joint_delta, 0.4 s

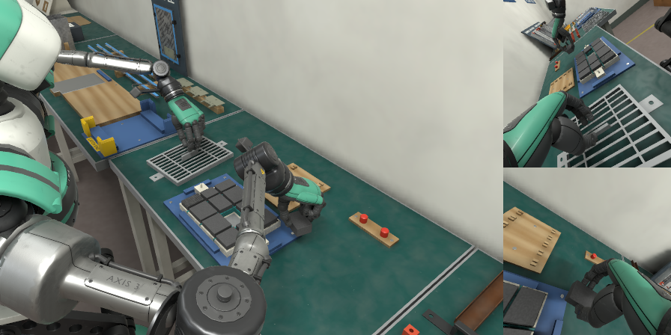R joints 86 45 -85 109 44 -73 69, 558 -107 75, 2 1 -100, 100 1 2, 34, tips 16 22 124, 23 71 125, 6 70 125, -10 41 56, -22 41 51. L joints 84 88 -88 107 124 -56 -67, 431 322 57, 2 -6 -100, -35 94 -6, 19, tips 15 -30 125, 24 -64 125, 7 -64 126, -10 -40 66, -22 -39 60. Torso joints 213. Base. Camera 215 -658 670, 32 75 -58, 92 -40 -2

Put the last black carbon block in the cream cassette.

R495441477606477455541485t501512497i499495499m500495498r500502499l500500500 L499499499499500501499499t500500499i500500500m500500500r500500500l501500501 T501 B500500500
